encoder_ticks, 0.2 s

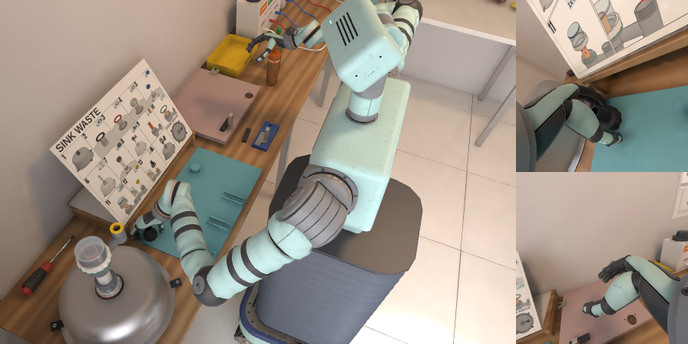R joints -53 93 37 125 31 -19 139, 421 -403 1059, 52 63 -57, 77 -64 0, 50, tips 13 8 105, 18 70 105, 4 71 105. L joints 33 31 -45 92 39 -109 123, 496 211 783, 0 1 -100, -77 -64 0, 55, tips 13 -5 105, 20 -73 105, 6 -73 106. Torso joints 285. Base. Camera 30 681 1839, 19 -61 -77, -93 -37 6
1444,3104,2470,3473,2398,1836,3630,50,13,8,105,18,70,105,4,71,105,2427,2400,1537,3098,2497,810,3450,55,13,-5,105,20,-73,105,6,-73,106,285,0,0,2048

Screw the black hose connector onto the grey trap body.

1444,3104,2470,3473,2398,1836,3630,51,13,8,105,17,70,105,4,71,105,2427,2400,1537,3099,2497,810,3450,50,13,-7,105,20,-68,105,6,-68,106,285,0,0,2048
